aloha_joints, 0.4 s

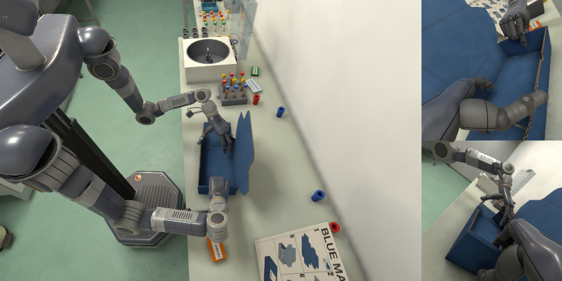R joints 19 31 -13 69 68 -100 -86, 489 -106 50, 1 39 -92, 1 92 39, 20, tips 15 11 125, 18 45 123, 7 47 62, -10 43 56, -21 42 51. L joints 15 18 -11 91 41 -80 -44, 503 114 39, 4 -20 -98, -69 71 -17, 84, tips 103 -14 82, 33 -106 122, 9 -119 121, -10 -41 66, -21 -39 60. Torso joints 578. Base. Camera 487 -425 838, -2 57 -82, 100 3 0
[0.258, 0.308, -0.200, 1.595, 0.721, -1.393, -0.766, 0.87, 0.103, -0.014, 0.082, 0.033, -0.106, 0.122, 0.009, -0.119, 0.121, -0.010, -0.041, 0.066, -0.021, -0.039, 0.060, 0.333, 0.536, -0.223, 1.201, 1.179, -1.738, -1.493, 0.21, 0.015, 0.011, 0.125, 0.018, 0.045, 0.123, 0.007, 0.047, 0.062, -0.010, 0.043, 0.056, -0.021, 0.042, 0.051, 0.578, 0.000, 0.000, 0.000]

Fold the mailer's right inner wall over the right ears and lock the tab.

[0.255, 0.310, -0.202, 1.590, 0.717, -1.387, -0.767, 0.90, 0.098, -0.011, 0.089, 0.033, -0.107, 0.122, 0.009, -0.119, 0.121, -0.010, -0.041, 0.066, -0.021, -0.039, 0.060, 0.337, 0.532, -0.218, 1.185, 1.187, -1.739, -1.510, 0.18, 0.015, 0.016, 0.125, 0.017, 0.048, 0.124, 0.007, 0.045, 0.068, -0.010, 0.042, 0.060, -0.021, 0.040, 0.055, 0.578, 0.000, 0.000, 0.000]
